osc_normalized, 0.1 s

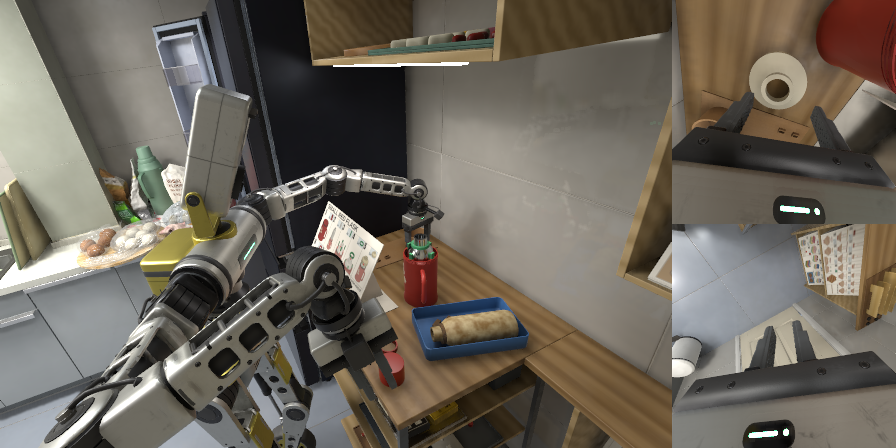R 426 -331 1183, 34 -6 -94, 89 35 30, 25. L 550 445 959, -1 0 -100, -77 -63 0, 80. Base. Camera 455 -671 1630, -16 88 -46, 99 12 -12

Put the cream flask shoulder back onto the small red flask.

[0.000, 0.000, 0.000, 0.000, 0.000, 0.000, 0.55, 0.009, 0.025, -0.035, 0.002, 0.001, 0.007, -0.46, 0.000, 0.000, 0.000]
